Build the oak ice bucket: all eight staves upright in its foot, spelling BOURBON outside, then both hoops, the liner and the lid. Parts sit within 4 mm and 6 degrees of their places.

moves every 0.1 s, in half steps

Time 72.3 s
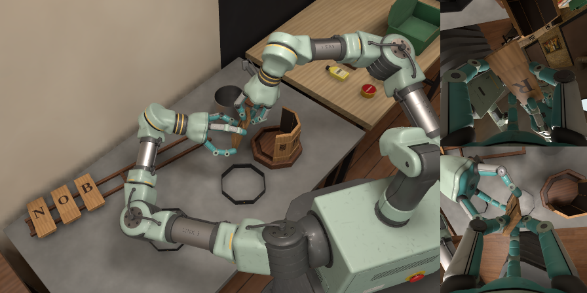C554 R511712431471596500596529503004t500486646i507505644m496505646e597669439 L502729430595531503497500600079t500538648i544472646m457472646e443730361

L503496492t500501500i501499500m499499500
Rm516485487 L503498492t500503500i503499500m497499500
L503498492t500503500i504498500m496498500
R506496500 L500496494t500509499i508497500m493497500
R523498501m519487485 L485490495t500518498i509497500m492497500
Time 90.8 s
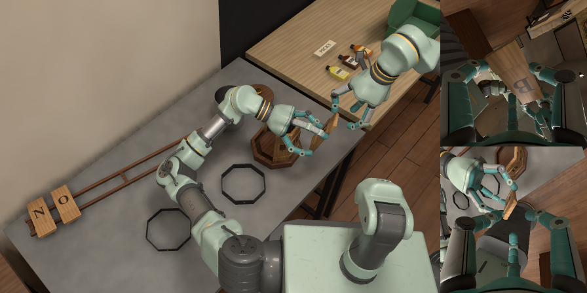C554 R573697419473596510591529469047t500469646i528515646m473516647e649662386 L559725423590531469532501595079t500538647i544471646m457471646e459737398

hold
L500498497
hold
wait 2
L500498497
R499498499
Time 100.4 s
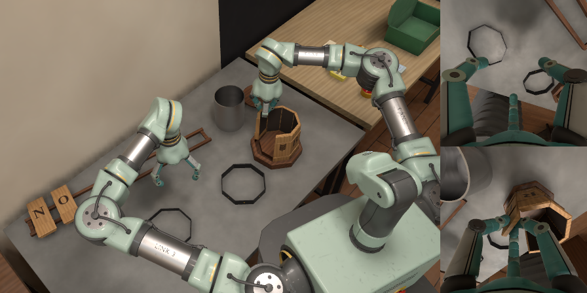C554 R525745467497600502581504442003t500485646i504504645m493505644e595685446 L459739405500600500480500598094t500555647i548472647m452472647e430692342

hold
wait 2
R503500497501500501500
R504502496
R504506496
R504508496
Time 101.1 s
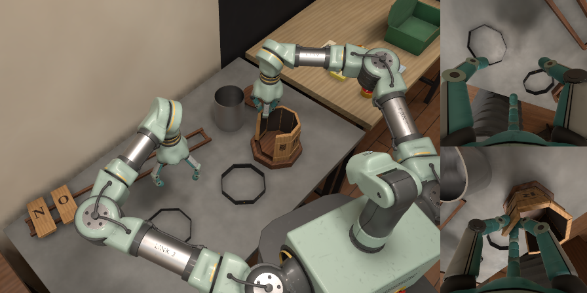C554 R526746467497600503581504442003t500485646i504504645m493505644e596685446 L459739405500600500480500598094t500555647i548472647m452472647e430692342

R503510497
R503512497
R501512499
R501512499t500518490i486487489
R501512499
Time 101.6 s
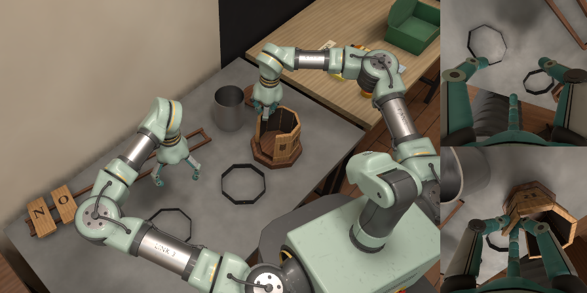C554 R526749467497600503581504442003t500485646i504504645m493505644e596687447 L459739405500600500480500598094t500555647i548472647m452472647e430692342

R503512497
R503510497
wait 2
Rt500513494i490491493m511493493
Rt500504498i497497498m503498498
Rt500499500i501500500m499500500
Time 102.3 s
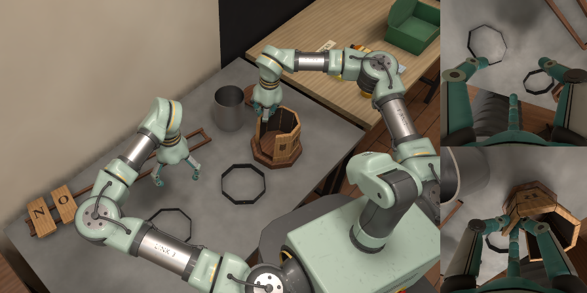C554 R526751467497600503581504442005t500484646i505505646m492505644e596688447 L459739405500600500480500598094t500555647i548472647m452472647e430692342

Rt500498500i502501500m498501500
Rt500497500i503501500m497501500
Rt500496500i505502500m496502500
Rt500491500i515507500m492504501
Rt500494501i513506501m492505502
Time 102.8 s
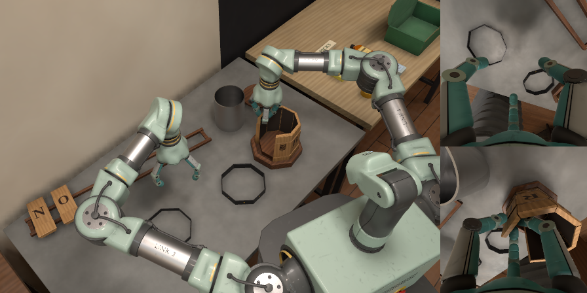C554 R526751467497600503581504442021t500477646i513509646m486508645e596688447 L459739405500600500480500598094t500555647i548472647m452472647e430692342

Rt500498501i509504501m493504502 L503496497
Rt500502500
Rt500502500i501500500m497501501
Ri501500500
R503494500
R503478500
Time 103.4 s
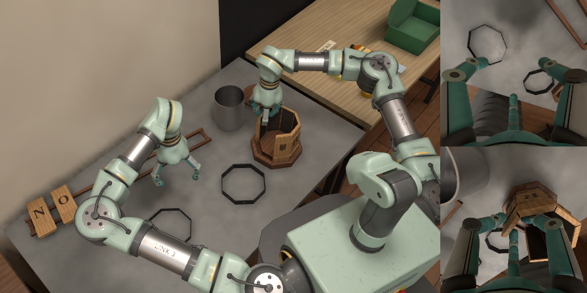C554 R526751467497600503581504442029t500477647i520512647m480511647e596688447 L459739405500600500480500598094t500555647i548472647m452472647e430692342

R503456500
R503428497
R503414497
R502418496
R503436497
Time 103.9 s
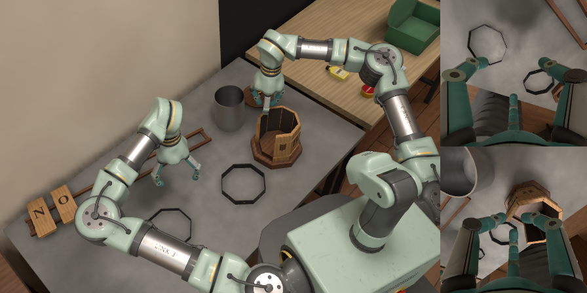C554 R526738467497600503581505442030t500477647i520512647m480511647e596680445 L459739405500600500480500598094t500555647i548472647m452472647e430692342

R503462497
hold
hold
hold
B500501499
B496505492
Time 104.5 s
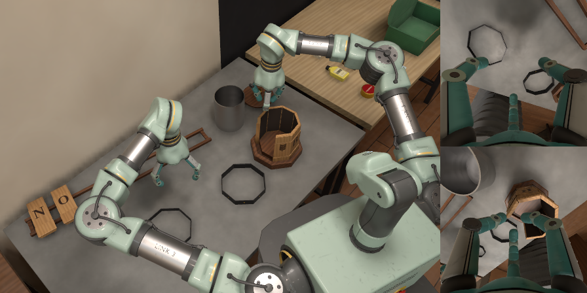C554 R526734467497600503581504442030t500477647i520512647m480511647e595678444 L459739405500600500480500598094t500555647i548472647m452472647e430692342

B491511478
B484520462
B479528448
B474535436
B471540427
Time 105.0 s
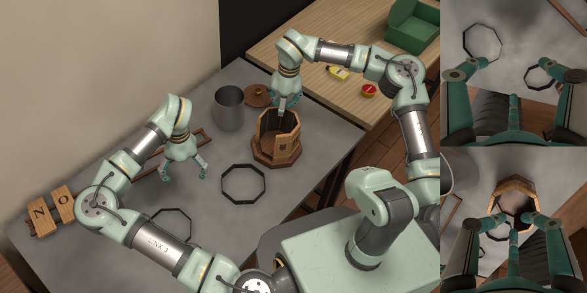C554 R540734459497600503573504432030t500477647i520512647m480511647e606677427 L465738407500600500493500600094t500555647i548472647m452472647e427692349

B470543422
B469544420
B470542422
B472539427
B475535436
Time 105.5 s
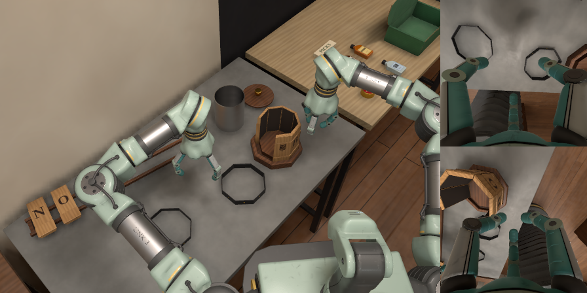C554 R562733440498600504552504415030t500477647i520512647m480511647e617678391 L477739409500600500520500598094t500555647i548472647m452472647e425692363

B479529447
B484521460
B490512476
hold
hold
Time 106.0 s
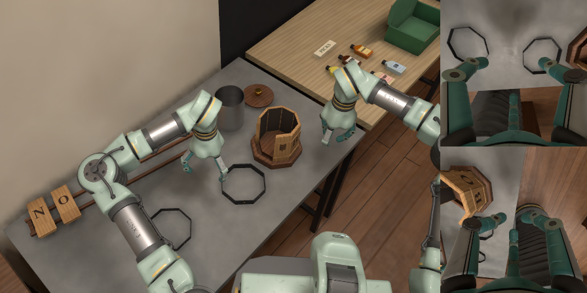C554 R571733429499600504541504409030t500477647i520512647m480511647e620678374 L482739409500600500532500595094t500555647i548472647m452472647e426692370

hold
hold
hold
R499496493t500498500i502501500m498501500 L480500494500488500500t500501500i498501500m502501500
Rt500491500i508504500m492504500 L458506493500474500500t500499500i496502500m504502500
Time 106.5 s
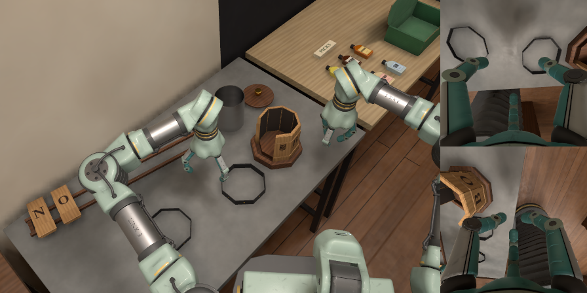C554 R571734429499600504541504409030t500477647i520512647m480512647e620678374 L482739409500600500531500595094t500555647i548472647m453473647e425692370

Ri507504500m493504500 L422514494500450500500t500498500
L391520490500430500500t500496500i497502500
R501498499 L366524489500414500500m501501500
L352528486500406500500t500499500i497502500m503502500
L348528487500404500500t500493499i489507499m511507499
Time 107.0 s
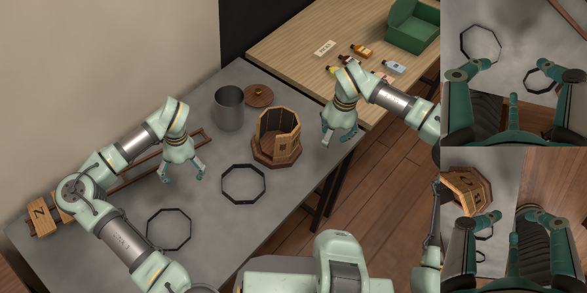C554 R571734429499600504541504409046t500468647i527516647m473515647e620678374 L460743408501600499482501598086t500552647i544475647m456475647e412698357

L346528486500402500500t500497500i496502500m504502500
L348528487499402501500t500499500i502499500m497498500
L348528487499402501500
L348528487499402501500t500502500
L346528486499402501500m498499500
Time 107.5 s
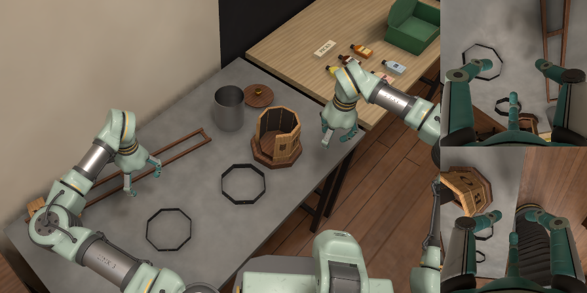C554 R571734429499600504541504409047t500468647i527516647m473515647e620678374 L427750406501600499422502562083t500550647i542476647m457475647e401703341

L346528486499402501500
L348528487499402501500
L348526487499402501500
L348526487499404501500
L352528486499406501500
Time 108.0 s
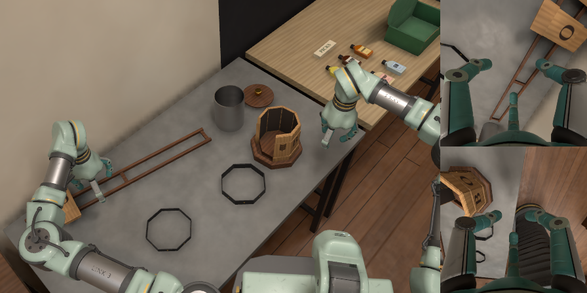C554 R571734429499600504541504409047t500468647i527516647m473515647e620678374 L394757403502600499400502495084t500550647i543475647m456475647e398706334

L360532486499410501500
L381546488500424503500
L407556492500440503500
L445560494500464503500
L476552498
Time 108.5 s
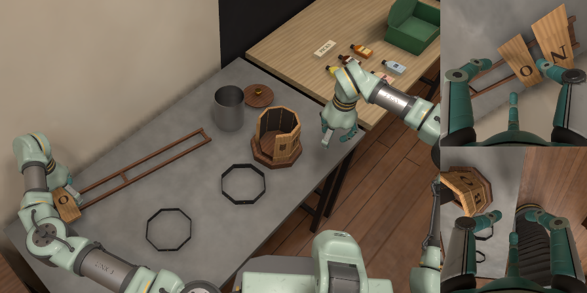C554 R571734429499600504541504409047t500468647i527516647m473515647e620678374 L370767402503600499416502445084t500550647i543475647m456475647e399710339

L496534498
hold
hold
hold
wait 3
L506494497
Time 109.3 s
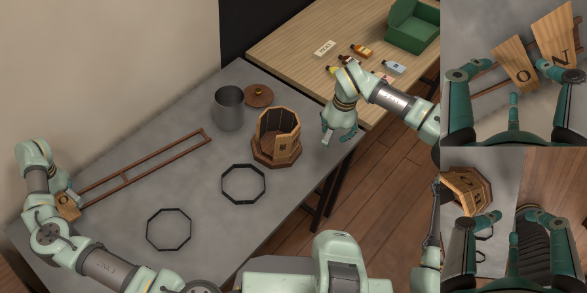C554 R571734429499600504541504409047t500468647i527516647m473515647e620678374 L369772402502600499417501444084t500550647i543475647m456475647e400712339

hold
hold
hold
hold
L504508499
L504520499500498500500
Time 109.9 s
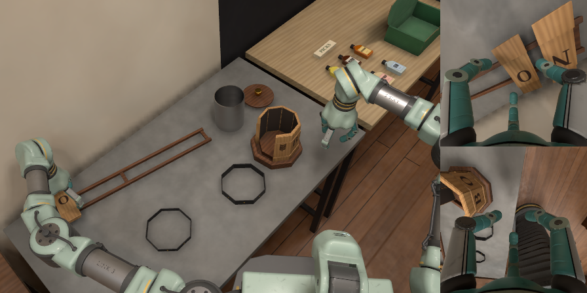C554 R571734429499600504541504409047t500468647i527516647m473515647e620678374 L369772402502600499417501444084t500550647i543475647m456475647e400712339

L506530497
R503498497 L503530497
L503526497
L503522497
hold
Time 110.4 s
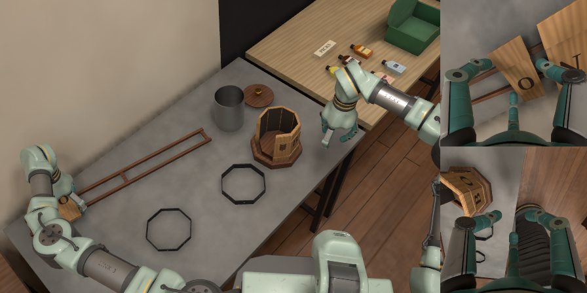C554 R571734429499600504541504409047t500468647i527516647m473515647e620678374 L369779402502600499418501443084t500550647i543475647m456475647e400714339

L503504497
L503498497
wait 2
Lt500487500
hold
Lt500487500
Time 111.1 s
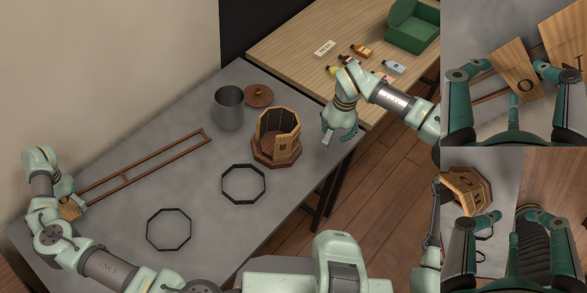C554 R571734429499600504541504409047t500468647i527516647m473515647e620678374 L369779402502600499418501443080t500543647i543475647m456474647e400715339

Lt500487499
Lt500486498
Lm500503500
Lt500490498i500505500
Lm501506500
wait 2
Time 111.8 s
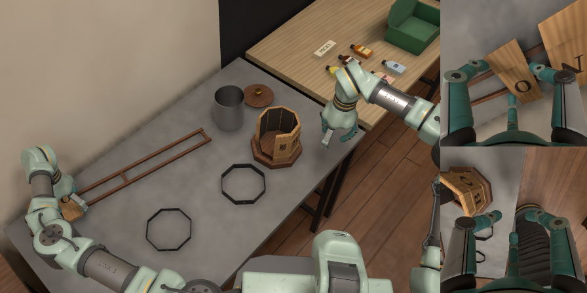C554 R571734429499600504541504409047t500468647i527516647m473515647e620678374 L369779402502600499418501443079t500537647i543471647m456471647e400715339

R500494494500498500500 L503476497
R499490490501496501500 L506452497
R495486486501492501500 L517424498500506497500
R493482481503490503500 L535410497500514494500
R492480477501486504500 L572414495502530484500
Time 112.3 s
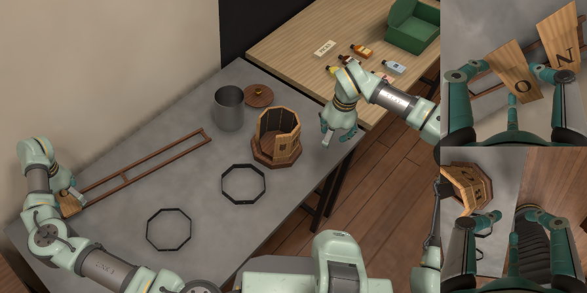C554 R570732427498600505545505411047t500468647i527516647m473515647e621677374 L373768402504600499415503447079t500537647i543471647m456471647e399711338

R489476474503484506500 L608428494503544477500
R487472469503480506500 L637446494504558469500
R483466464503478506500 L653458496504564466500
R478462460503476506500 L660462497504568463500
R477460458504474507500 L663464497505568462500
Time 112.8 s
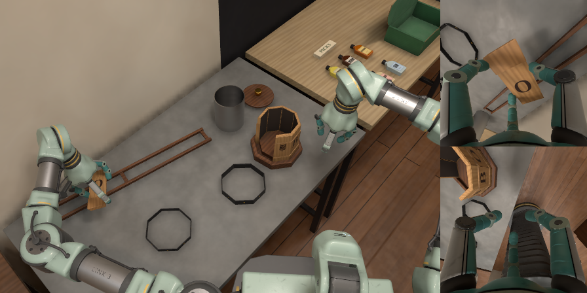C554 R566726421493600506558509419047t500468647i527516647m473515647e624674371 L402758401525597495404524486079t500537647i543471647m456471647e397708334

R477460458504472507500 L663464497508568462500
R479460457505472509500 L663466497510566461500
R477458456504472507500 L661466496515564461500
R477458456507472507500 L661466496519562459500
R477458456506472506500 L663466494525560457500e513512529
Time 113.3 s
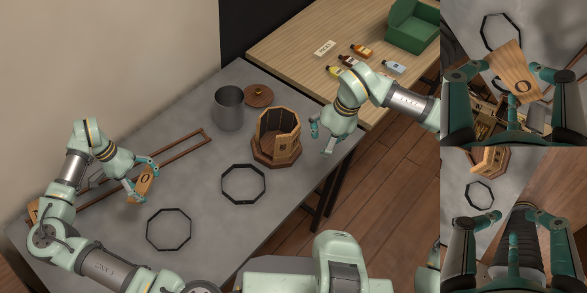C554 R561718413487599508573515433047t500468647i527516647m473515647e626670369 L436751401546588488418547533079t500537647i543471647m456471647e399709338

R477458456507472507500 L661466496527558455500
R477458456507472507500 L663464497528556454500
R477460456507472507500 L663466497528556454500
R477460456507472507500 L664466496531554454500
R479460457507472507500 L663466497532552453500
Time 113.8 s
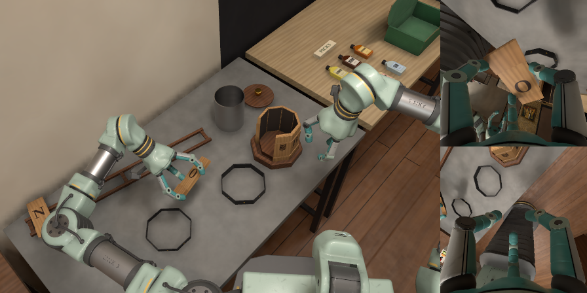C554 R555709404480598510584522450047t500468647i527516647m473515647e628667366 L470744400565573481457557570079t500537647i543471647m456471647e404713346

R480460458506474506500 L663466497537548451500
R480464461507476504500 L663466497539544452500
R484468466507480504500 L664466496544540450500
R485472470507482504500 L664466496547536450500
R489476474504486504500 L664466496548534449500
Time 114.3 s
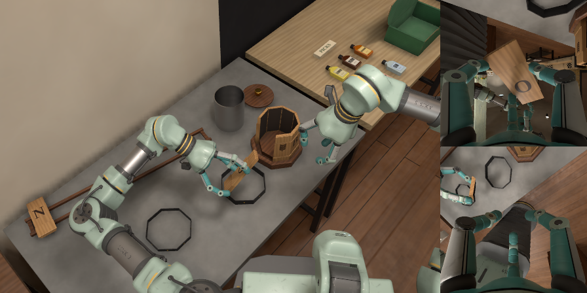C554 R551703397475596511590527465047t500468647i527516647m473515647e629664364 L504737399581554477500539592079t500537647i543471647m456471647e414722358

R492480480503488503500 L663468497547532447500
R493486484503490503500 L657468497545532449500
R495490489 L644472498541530453500
R497494491501496501500 L616476497534524463500
L584482498525516474500
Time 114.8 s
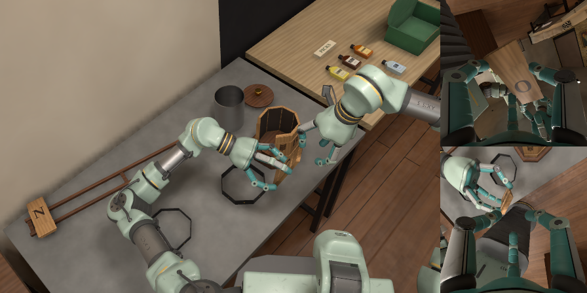C554 R550701395473596511591529471047t500468647i527516647m473515647e628663363 L534730399589534471529506595079t500537647i543471647m456471647e431734371

L547488497513508485500
hold
hold
hold
hold
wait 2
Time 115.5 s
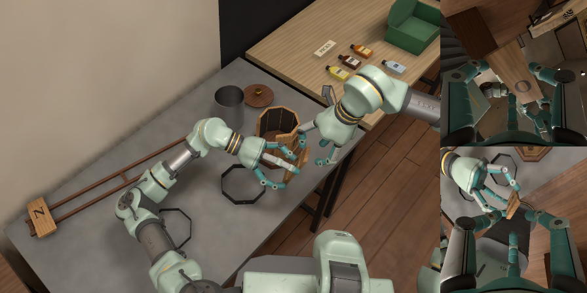C554 R550700394473596511591529471047t500468647i527516647m473515647e629663363 L538730399590531470532501595079t500537647i543471647m456471647e435736373

L500498497
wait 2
L500498497 B501499503
B504496513
B508491528
B513487544
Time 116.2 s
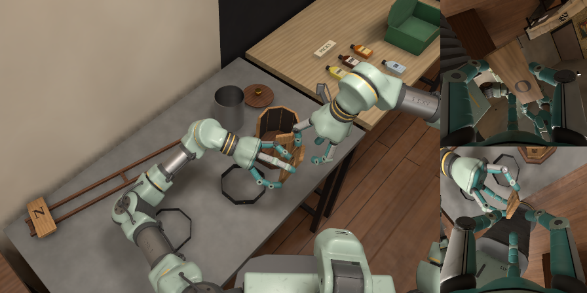C554 R546700396473596510593529476047t500468647i527516647m473515647e627663368 L534730401592531474527500596079t500537647i543471647m456471647e434736371

B517483557
L504498499 B521480568
B523478575
B524477579
B524477579
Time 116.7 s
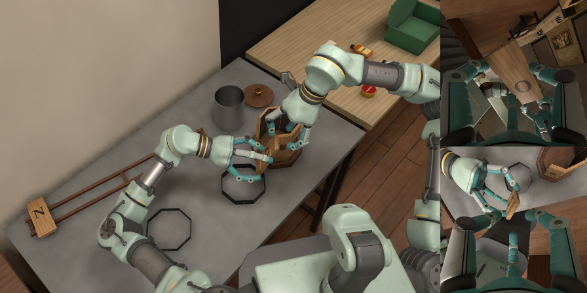C554 R530701407471596502596529499047t500468647i527516647m473515647e616663397 L517730408595531497503501600079t500537647i543471647m456471647e427736355

B523478576
B521481569
B518483559
B514486546
B509490532
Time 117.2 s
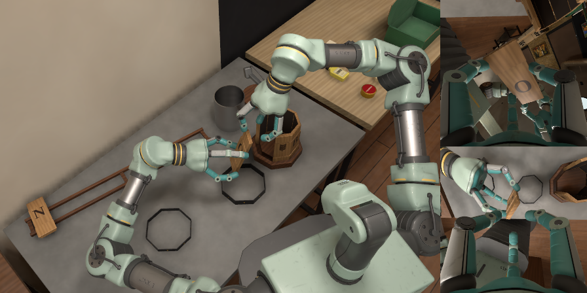C554 R514701412471596496594529519047t500468647i527516647m473515647e599663422 L501730410594531517482501598079t500537647i543471647m456471647e424736338

B504496516
hold
hold
hold
hold
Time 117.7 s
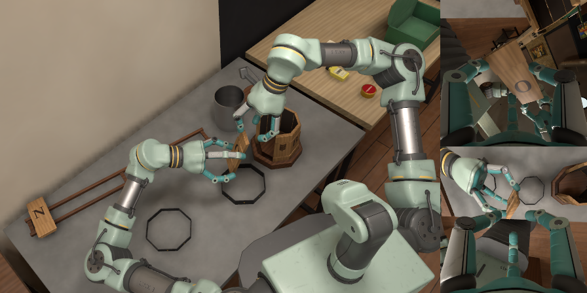C554 R512700412471596496594529520047t500468647i527516647m473515647e596663424 L499730409593531519480500598079t500537647i543471647m456471647e424736336

hold
hold
hold
hold
R500502503
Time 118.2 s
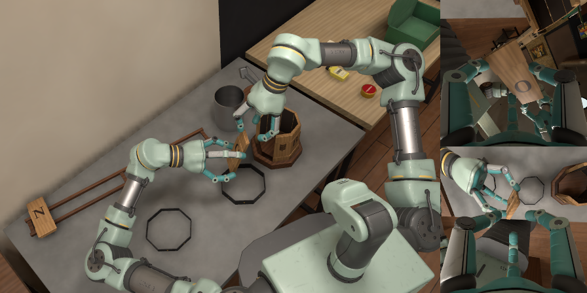C554 R512700412471596496594529520047t500468647i527516647m473515647e596663424 L499730410593531519480501598079t500537647i543471647m456471647e424736336

R500506508497498500500
R500506511
hold
hold
R503498497
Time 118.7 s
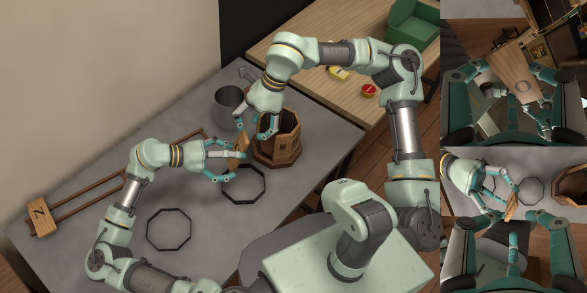C554 R512702414472596494593529521047t500468647i527516647m473515647e596664425 L499730410593531519480501598079t500537647i543471647m456471647e424736336

hold
hold
hold
R500498497
hold
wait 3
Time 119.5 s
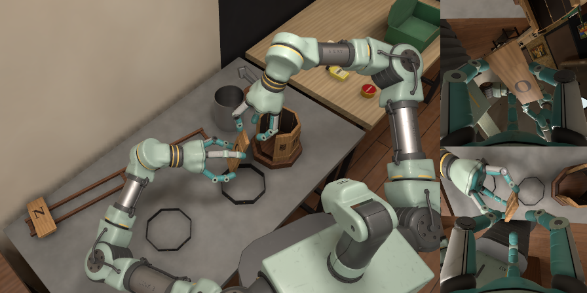C554 R512702413472596494593529521047t500468647i527516647m473515647e596664425 L499730410593531519480501598079t500537647i543471647m456471647e424736336

R494520497t500505500i496497500m505497500
R487542495
R480560494t500505500i496497500m505497500
R480558494t500505500i495498500m505497500
R487540495t500505500i495498500m505497500
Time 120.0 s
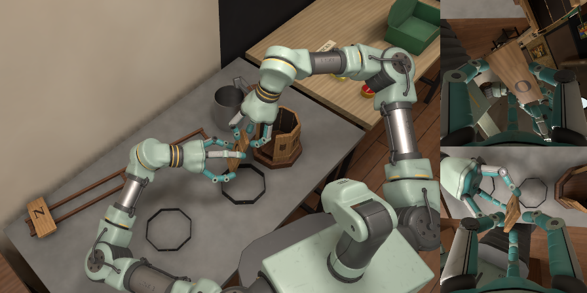C554 R508711413472596494593529521033t500475647i522512647m479512647e593669427 L499730410593531519480501598079t500537647i543471647m456471647e424736336

Rt500505500i495498500m505497500
Rt500505500i496497500m505497500
Rt500505500i496497500m505497500
Rt500505500i496497500m505497500
Rt500505500i495497500m506497500
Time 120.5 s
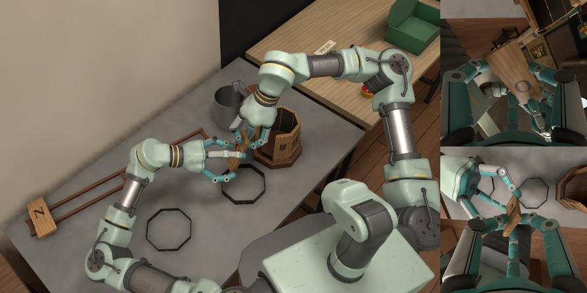C554 R508712413472596494593529521018t500483647i516509647m486508647e593670428 L499730410593531519480501598079t500537647i543471647m456471647e424736336

Rt500505500i495497500m506497499
Rt500505500i495497500m506496499
Rt500500499i499500500m506496499
Rt500500499
Rm506495499
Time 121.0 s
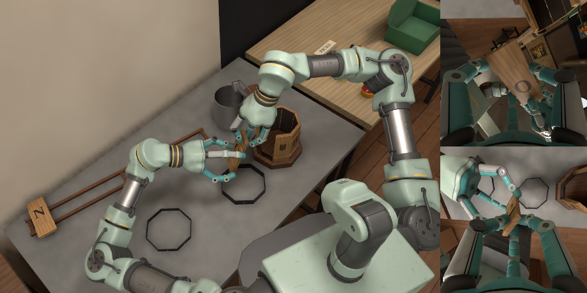C554 R508712413472596494593529521011t500484647i512508647m492506648e593670428 L499730410593531519480501598078t500537647i543471647m456471646e424736336

Rt500507498i493496497m505495497
Rt500514494i485491492m512491491
Rt500519490i479487486m519487484
Rt500519490m518486485
Rt500519490i485488489 Lt500493499i500504500m501504500
Rt500518490i486488489m516486486 L503498497t500498500i500501500m500501500
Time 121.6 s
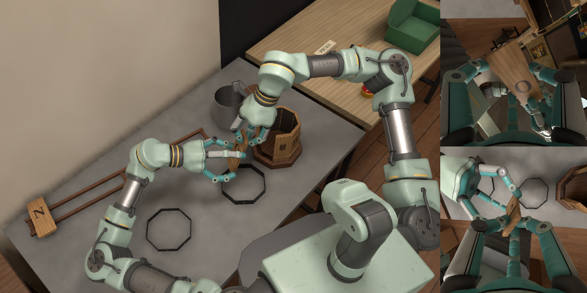C554 R508713413471596494593529521004t500486646i506506645m495505646e593670428 L499730410593531519480501598079t500538648i543471647m456471646e424736336

L503498494t500501500i501500500m499500500
Lt500502500i502499500m498499500
L503498492t500503499i504498500m497498500
Rm515485486 Lt500503499i505498500m496497500
R504496499 L500496492t500518499i510497500m492497500
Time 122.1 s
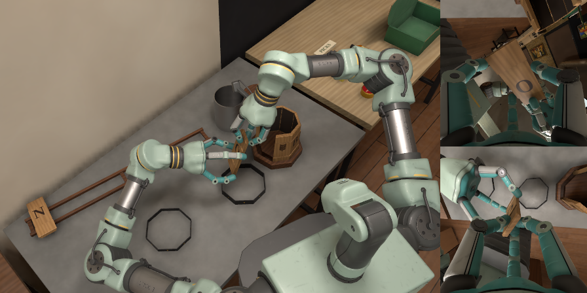C554 R508713413471596494593529521004t500486647i506505645m495505646e593670428 L500730409593531519480501598088t500543647i547469647m453469647e424737336

R519498493i487487489m515485487 L483490491t500516499i507499500m494499500
R533500494501500499500i483489488m518487486 L462486486500500503500t500510499i503501500m498502500
R542512515502502493500 L433486473497500520500i498503500m502503500
R540528548503504489500 L412490454492500541500t500499500i496504500m504504500
R525544584502504482500 L397502435485500572500i496503500
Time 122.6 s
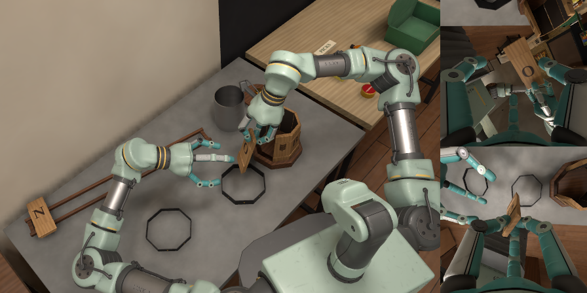C554 R514715417475597496595525520004t500486646i506506645m495505646e597671428 L488729404588543518480500598097t500555646i550471647m451472647e419731331

R508554608502504479500 L392514421481500593500i497502500
R494560622503504477500 L392524412479500608500
R491562627505506476500 L392528409477500613500
R490562626506506478500 L399528411477500610500
R494560622506506478500 L407526420479500603500
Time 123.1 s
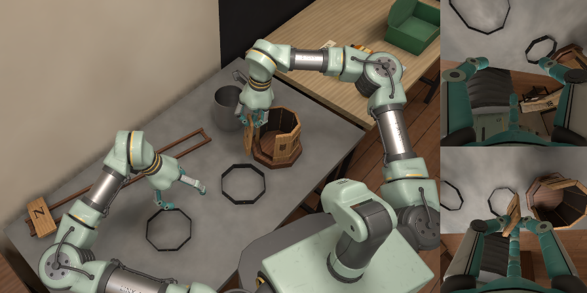C554 R513729442492600498598509517003t500486646i506506645m495505646e589674429 L464736386534594507479500598095t500555646i548472647m452473647e413704322

R506564602505504482500 L428520436482500583500
R519568578503504486500 L449514455487500562500
R526560547 L474506475492500535500
R526546522 L490502487
R520524506503500500500
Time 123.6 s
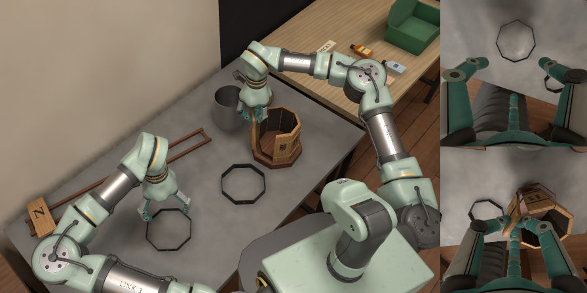C554 R517741456500600499599500515003t500486646i506506645m495505646e583680430 L454739378500600500479500598095t500555646i548472647m452473647e414692321

L503498497
hold
hold
R510504499498500504500
R517508498500498508500
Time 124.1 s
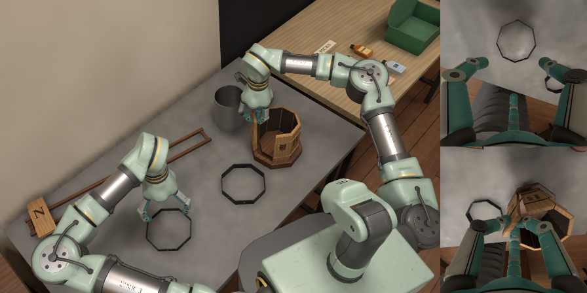C554 R518743456499600500599501515003t500486646i506506645m495505646e584681431 L453739378500600500479500598095t500555646i548472647m452473647e414692321

R524512499498498510500
R524510499
R523508501
R520506501
hold
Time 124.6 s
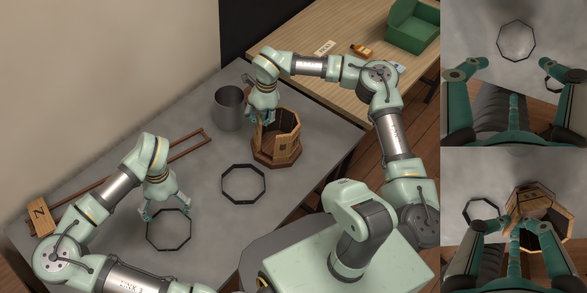C554 R522745456495600499599505516003t500486646i506506645m495505646e591684432 L454739378500600500479500598095t500555646i548472647m452473647e414692321

R510500499
R504498499
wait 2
R503498497
R506500497501500501500
R506504497
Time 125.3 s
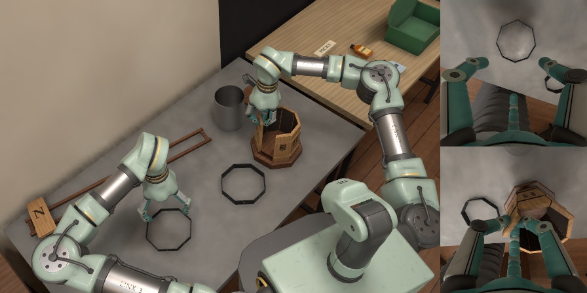C554 R523745456495600499599505516003t500486646i506506645m495505646e592684433 L454739378500600500479500598095t500555646i548472647m452473647e414692321

R506506497
R504510499
R503510497
R503512497
R503512497
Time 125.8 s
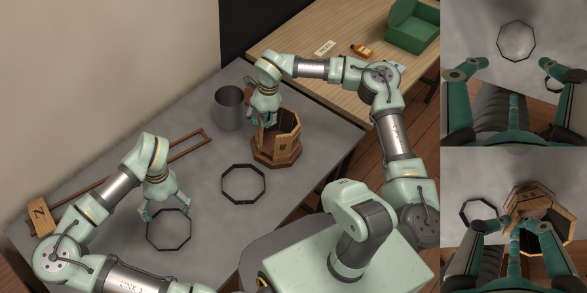C554 R523748456495600500599505516003t500486646i506506645m495505646e593685433 L454739378500600500479500598095t500555646i548472647m452473647e414692321

R501512499
R501512499
R501512499
R503510497
hold
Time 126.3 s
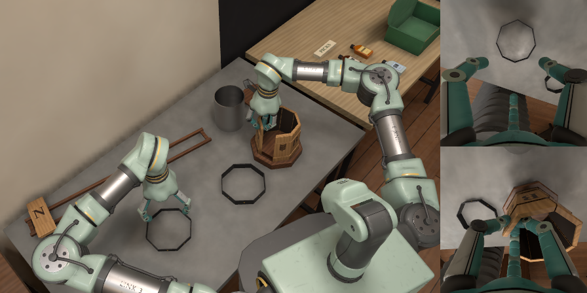C554 R523751456495600500599505516003t500486646i506506645m495505646e593687433 L454739378500600500479500598095t500555646i548472647m452473647e414692321

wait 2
Rt500513494i488492492m513490491
Rt500504499i496497498m504497498
Rt500499500i501500500m499500500
Rt500498500i502501500m498501500
Rt500497499i503502499m497501499
